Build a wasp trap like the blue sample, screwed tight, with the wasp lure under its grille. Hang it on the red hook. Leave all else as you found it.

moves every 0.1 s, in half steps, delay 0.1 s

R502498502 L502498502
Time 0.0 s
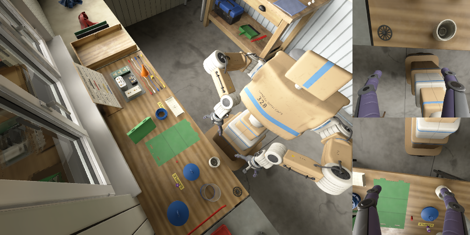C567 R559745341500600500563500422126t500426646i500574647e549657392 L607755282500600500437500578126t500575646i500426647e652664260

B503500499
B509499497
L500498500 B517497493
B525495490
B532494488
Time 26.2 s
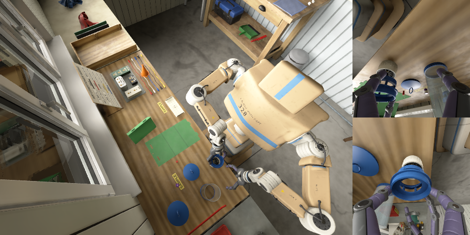C567 R567765291517591462592500540079t500451646i500546647e527684361 L583770266458591505489500401111t500564646i500437647e642690222

R500496504
R499498506
hold
hold
R500496504
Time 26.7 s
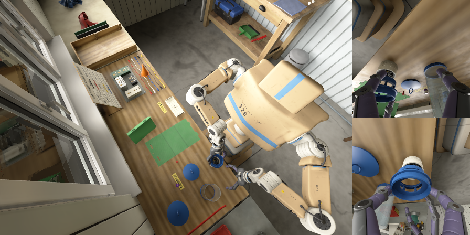C567 R567765292517591461592500540079t500451646i500546647e527684362 L583770266458591505489501401111t500564646i500437647e643690222

hold
R502500504498500502500
R507510505496500504500
R511516507497500508500
R513520507497500510500
R513520507497500508500
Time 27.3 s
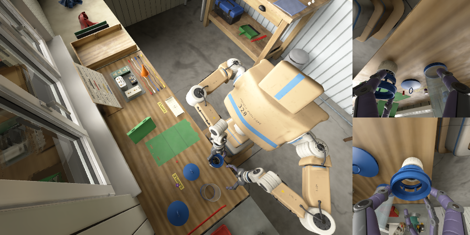C567 R568768292513591460592505540079t500451646i500546647e527685361 L583770266458591505489501401111t500564646i500437647e643690222

R505514506
R498508502
R496502500
R496500500
R494498501502500496500
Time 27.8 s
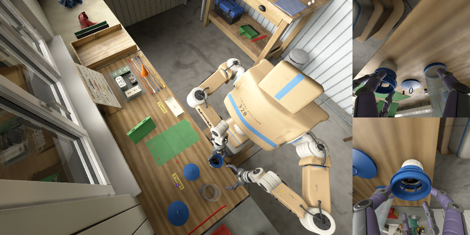C567 R569771292511590459591508540079t500451646i500546647e528688360 L583770266458591505489500401111t500564646i500437647e643690222

R494500501503500492500
R496502500503500490500
R498502500503500492500
R500500502
R500500502
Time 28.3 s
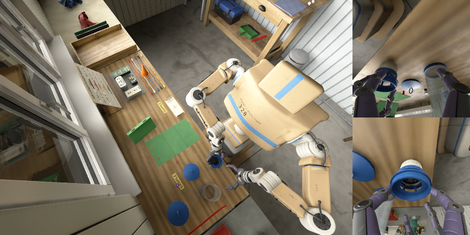C567 R567772292517591461592500540079t500451646i500546646e527689361 L583770266458591505489501401111t500564646i500437647e643690222

hold
hold
R500498504t500516499i500476497 L505496487
Rt500507500i500490500 L509496467
Rt500499500i500501500 L516498440
Rt500497500i500503500 L522498417
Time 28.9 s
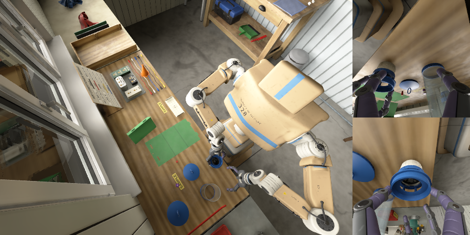C567 R567772292517591461592500540080t500451646i500547646e527689361 L584770263458591505489500401111t500564646i500437647e647690221

R502496502t500495500i500504500 L524498403
R502492502t500491500i500510500 L524496397
R500480504 L524496399
R498468504500502500500t500510500i500493500 L523496409
R497458508500510500500t500518500i500488500 L517496432
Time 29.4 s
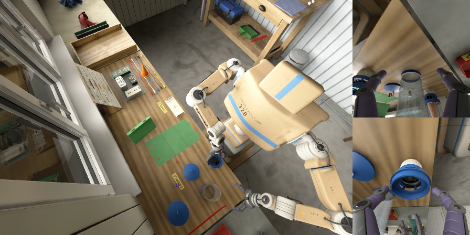C567 R568771292517591461592500540098t500442646i500556647e527688361 L590770236458591505489501401111t500564646i500437647e670691221

R493456513500524500500 L511496455
R488464521500542500500i500488500e500474504 L506498481
R483476528500558500500t500501500i500488500e506478497 L502498498
R481484530498564498500e509484491 Le494496499
R481488528498562500500t500503500i500495500
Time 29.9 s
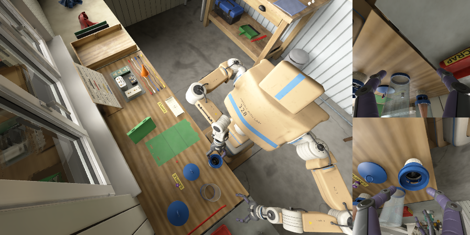C567 R564762296504591458599500511064t500459646i500539647e526682362 L593771225458591505489501401111t500564646i500437647e674691221

R486490522500548500500t500504500i500497500
R491496515502532500500t500505500
R495496509500516500500t500505500 L500496502
Rt500501500i500497500
Rt500506499i500490498
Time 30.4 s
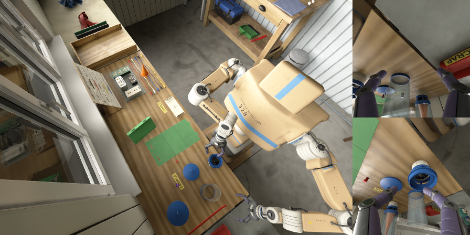C567 R560760300489590459596500473054t500463646i500534647e529679360 L593771225458591505489500401111t500564646i500437647e674690221

Rt500502500i500496500
Ri500502500
hold
L500496504
hold
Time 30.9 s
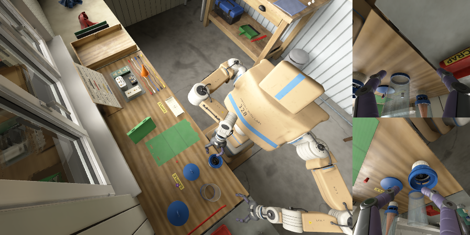C567 R560760300488590459596500473048t500467646i500531646e529679360 L593771225458591505489500401111t500564646i500437647e674690221

hold
L500496504
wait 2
B501496500
B505484500
B509469500
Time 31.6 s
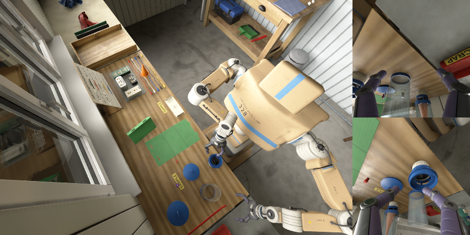C567 R560760301488590459596500473050t500466646i500533646e529679360 L592771226458591505489501401111t500564646i500437647e673690222

B511458499
R497498506 B512456499
B510464500
L508500495 B507476500
hold
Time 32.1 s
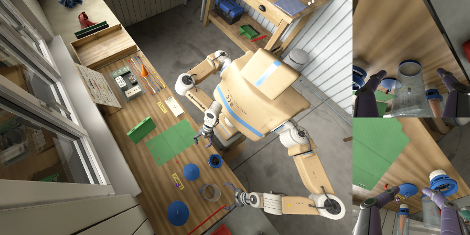C567 R542760316489590459596499473050t500466646i500533646e513679374 L575770240459591505489500401111t500564646i500437647e657690235

L506498497500500502500
hold
hold
hold
hold
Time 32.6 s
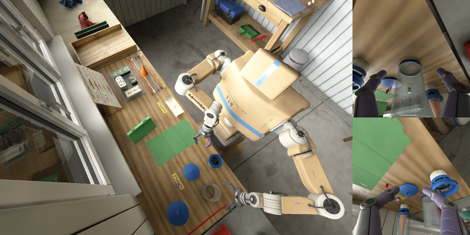C567 R543760315488590459596500473050t500466646i500533646e511679375 L575770240458591505489500401111t500564646i500437647e656690237

hold
hold
R490494515500504500500 L498482504500496500500
R473490531498508500500e482482524 L492464505500492498500
R451486551496514500500e472464543 L485436508500486498500
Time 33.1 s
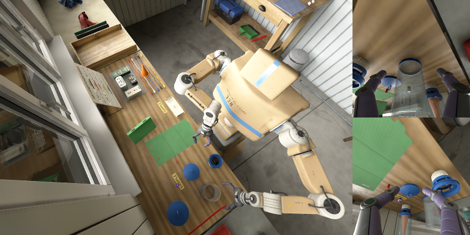C567 R541760317488590459596500471050t500466646i500533646e511679376 L574768240458591504491500400111t500564646i500437647e656689237

R435482567496518500500 L479416508500480496500
R424478578498522502500 L469410509499472494500
R418476583498524502500 L455418513499466494500
R418476583498524502500 L441442516501458492500e404452504
R418478583498524502500e474470595 L433468517501454492500e391448511
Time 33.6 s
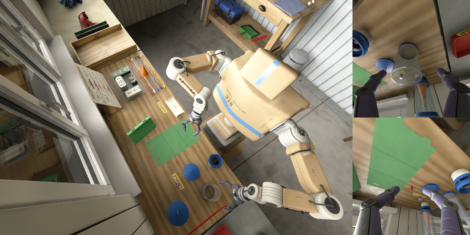C567 R521755336479589459588500453050t500466646i500533646e500672394 L565748242462592494516500401111t500564646i500437647e646681236

R418478583498524502500e480468599 L443486514501462494500e410456519
R420476583496524502500e483484606 L463494510500474496500e438468519
R424478582498524502500e489500610 L484498506500488498500e465486510
R422480582498524502500e497506609 Le488498503
R424484586498524504500
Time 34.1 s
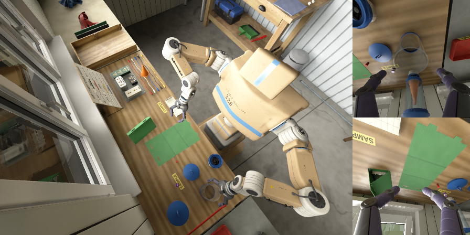C567 R498749359469587463576499435050t500466646i500533646e494667422 L554746244469594486540500409111t500564646i500437647e626671239

R431490592498524504500
R433494595498524504500 L500498502
R436496597498524504500
R436498599498524504500
R438498599498524504500
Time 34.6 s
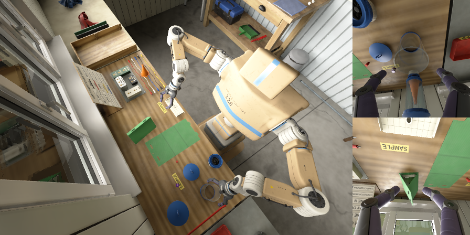C567 R479748384459585469560500420050t500466646i500533646e499674454 L554746244469594486540500408111t500564646i500437647e626671239

R438498599498526504500
R438498597498526504500
R440498599498524504500
R446502600500524504500
R452506601500524504500
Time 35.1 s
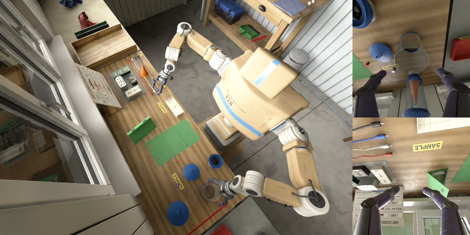C567 R461748411450584477540499408050t500466646i500533646e512684476 L554746244469594486540500408111t500564646i500437647e626671239

R456508603501524506500
R459510607501524506500
R461510607498526504500e541528526
R461512607498526504500
R461512605501524506500
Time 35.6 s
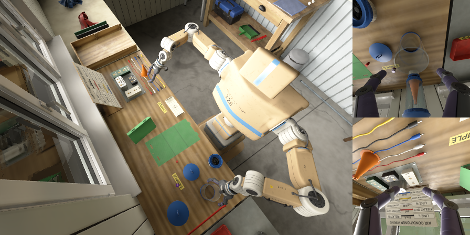C567 R448752440444582489518499402050t500466646i500533646e525692486 L554746245469594486540500408111t500564646i500437647e626671239

R461512609503524506500
R463510604501524506500
R462510602501524506500
R465508592500522504500e496504496
R475504567500516504500
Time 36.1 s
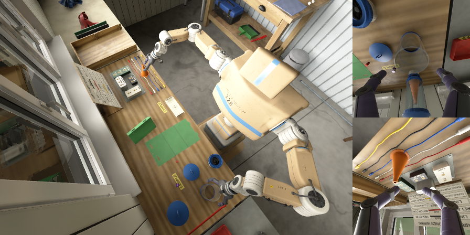C567 R437756470440580502496500400050t500466646i500533646e530695489 L554746245469594486540500408111t500564646i500437647e626671239

R484500542502510504500
R494498519502506502500
hold
hold
hold
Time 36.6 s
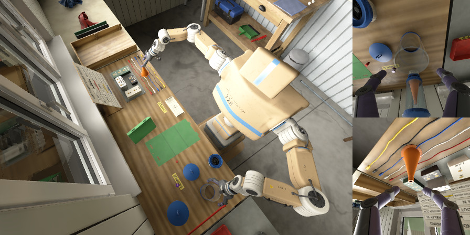C567 R434757479439579507489500401050t500466646i500533646e529695488 L554746244469594486540500408111t500564646i500437647e626671239

R502496500
L504498498
L506498497
hold
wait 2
R500504500 L502504500
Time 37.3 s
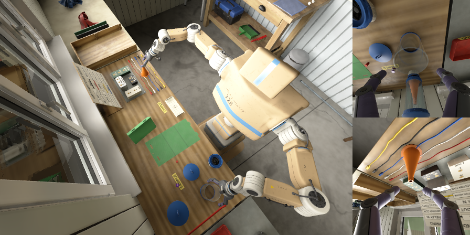C567 R434757479439579507489500401050t500466646i500533646e529695488 L555746244469594486540500408111t500564646i500437647e627671239

R498514500 L502514500
R496528502 L500524498
R494536503 L500532498
R496540502 L502534500
R500540502 L504532500t500495500i500505500
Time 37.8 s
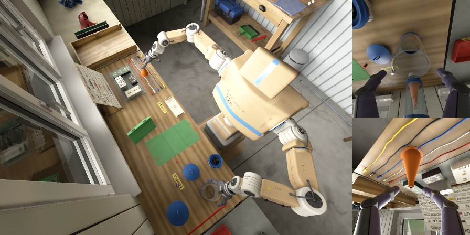C567 R432763479439579507489500401050t500466646i500533646e527694487 L554751244469594486540500408111t500564646i500437647e626674239

R502538500 L504524500
R504536500t500505500i500495500 L502514500i500505500
R504526500 Lt500497500i500505500
R502516500t500505500i500495500 Li500505500
Rt500505500i500495500 Lt500498500i500505500
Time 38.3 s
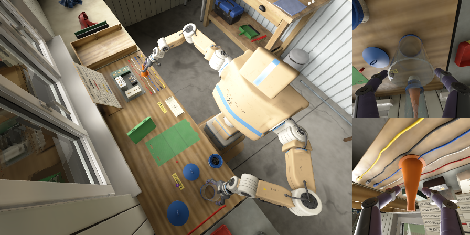C567 R432774479439579507489500401044t500470646i500530647e524694485 L554757244469594486540500408101t500559646i500442647e625677238

Rt500505500i500495500 L504498500t500497500i500505500
R504496500t500505500i500495500 Lt500497500i500505500
Rt500505500i500495500 Lt500496500i500505500
Rt500505500i500495500 Lt500496500i500505500
Rt500505500i500495500 Lt500500501i500502500
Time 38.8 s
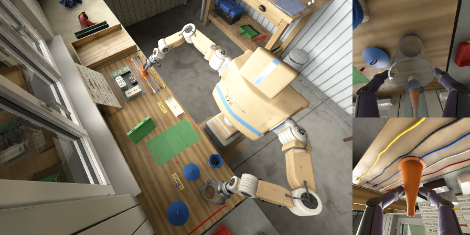C567 R432776479439579507489500401029t500478646i500523647e523694485 L554757244469594486540500408090t500555646i500448646e625677238

Rt500502499i500497499 Lt500496501i500509501
Rt500505498i500490497 Lt500491501i500516500
Rt500509496i500484494 Lt500488500i500519499
Rt500511496i500484494 Lt500488500i500517499
R504494498t500511496i500484494 Lt500486500i500519499
R504494496
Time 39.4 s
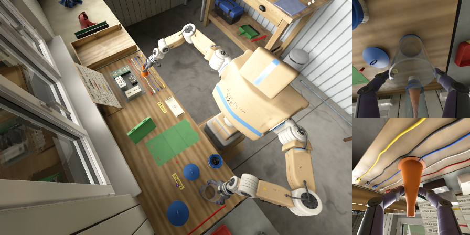C567 R432776479439579507489500401025t500479646i500521646e523694485 L554757244469594486540500408087t500554646i500451647e625677238

hold
hold
hold
R504486498
R506476495500498500500
R514466478500492500500
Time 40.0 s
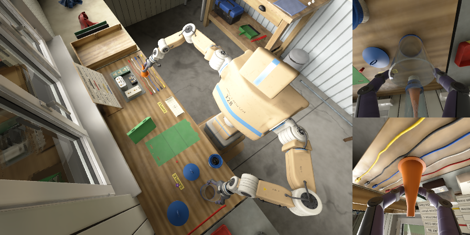C567 R432775479439579507489500401025t500479646i500521646e524694485 L554757244469594486540500408087t500554646i500451647e625677238

R524462459500486500500e517500512
R533464434500478500500e524496516
R543468415500470500500e524500514
R548470405500464500500e521502512
R550470398500462500500e513500507
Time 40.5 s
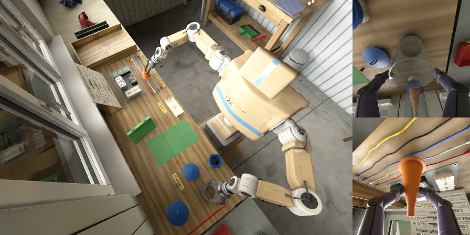C567 R439766465439579497506500400025t500479646i500521646e530694489 L554757244469594486540500408087t500554646i500451647e625678238

R548470399498464500500e504500502
R550472398498464500500e498498498
R550472398500462500500e492498497
R550470396500462500500e483496494
R548470399498464498500e475492489
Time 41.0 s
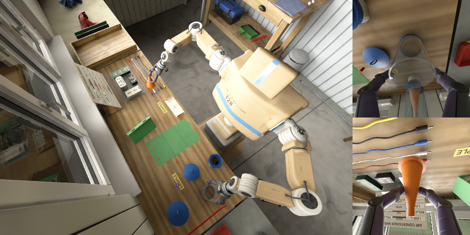C567 R452759437443579476539501408025t500479646i500521646e532694490 L554757244469594486540500408087t500554646i500451647e625678238

R548472401498464498500e468490481
R550472400500462500500
R552474400500460500500
R556480402500454498500
R558486403500446498500
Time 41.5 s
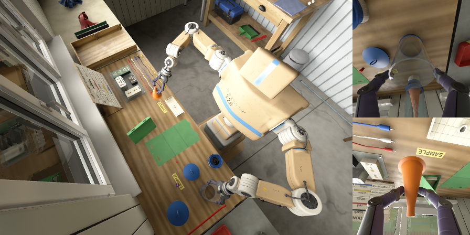C567 R465752409455579458568501427025t500479646i500521646e524691486 L554757244469594486540500408087t500554646i500451647e625677238

R563492405498440500500
R563496409498438500500
R563496409500436500500
R565496407500434500500e443476438 L502498500
R565496409500434500500
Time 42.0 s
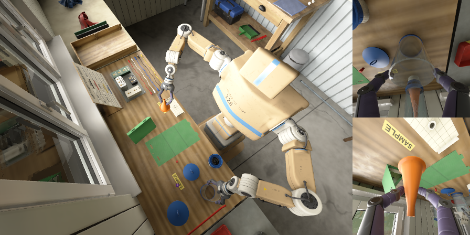C567 R482751383484579441597501474025t500479646i500521646e512688475 L554757244469594486540500408087t500554646i500451647e625677238

R563496409500434500500
R565498405498434498500
R565496407498438498500
R569496408500446500500
R571494410500458502500e468484389
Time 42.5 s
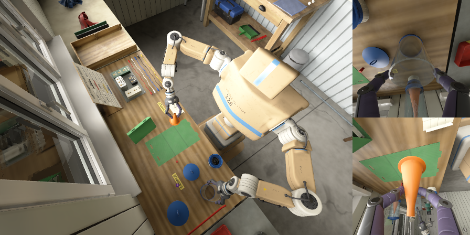C567 R501751357522579443593500536025t500479646i500521646e496682451 L554757244469594486540500408087t500554646i500451647e625677238

R578494416500474500500e481486397
R582494419498488500500
R584494421498496500500
R585492423
R584492421
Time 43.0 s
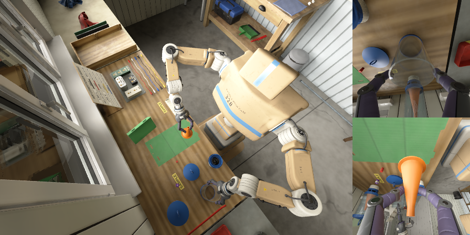C567 R522751334534579449583500556025t500479646i500521646e492680423 L554757244469594486540500408087t500554646i500451647e625678238

R584494421e518494400
R585494423e528494399
R583492423 Le498498500
R583492423
R583494423
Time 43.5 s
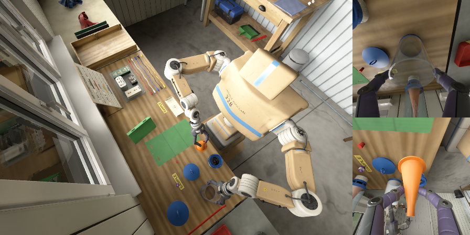C567 R545749312534579449583500556025t500479646i500521646e498679395 L554757244469594486540500408087t500554646i500450647e625677238

R579496429
R570492436
R551494452
R533496470
R517496486
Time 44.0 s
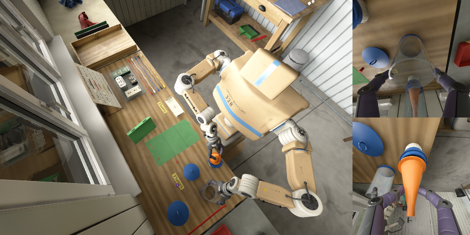C567 R565749293534579449583500556025t500479646i500521646e512680374 L554757244469594486540500408087t500554646i500450647e625677238

hold
hold
hold
hold
hold
R499498506
